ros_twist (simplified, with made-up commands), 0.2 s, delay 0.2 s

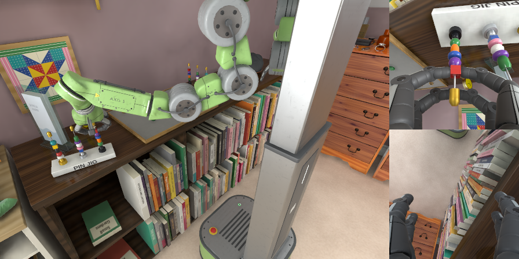R 252 -525 86, 0 -1 -100, 91 41 0, 126, tips 18 -74 147, 18 74 147, -18 74 147, -18 -74 147. L 453 476 123, 52 -20 -83, 36 93 0, 9, tips 19 14 131, 18 -11 131, -18 -6 129, -18 6 129. Base. Camera -303 665 549, 61 -57 -55, -69 -72 -3

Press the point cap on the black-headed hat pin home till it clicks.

right_twist: {linear: {x: 0.000, y: 0.000, z: 0.000}, angular: {x: 0.00, y: 0.00, z: 0.00}}
right_gripper: {position: 0.126}
right_thumb: {thumb_x: 0.000, thumb_y: 0.000, thumb_z: 0.000}
right_index: {index_x: 0.000, index_y: 0.000, index_z: 0.000}
right_middle: {middle_x: 0.000, middle_y: 0.000, middle_z: 0.000}
right_ring: {ring_x: 0.000, ring_y: 0.000, ring_z: 0.000}
left_twist: {linear: {x: 0.003, y: 0.006, z: 0.002}, angular: {x: -0.01, y: -0.03, z: 0.25}}
left_gripper: {position: 0.000}
left_thumb: {thumb_x: 0.000, thumb_y: 0.000, thumb_z: 0.000}
left_index: {index_x: 0.000, index_y: 0.000, index_z: 0.000}
left_middle: {middle_x: 0.000, middle_y: 0.000, middle_z: 0.000}
left_ring: {ring_x: 0.000, ring_y: 0.000, ring_z: 0.000}
cmd_vel: {linear: {x: 0.000, y: 0.000}, angular: {z: 0.00}}
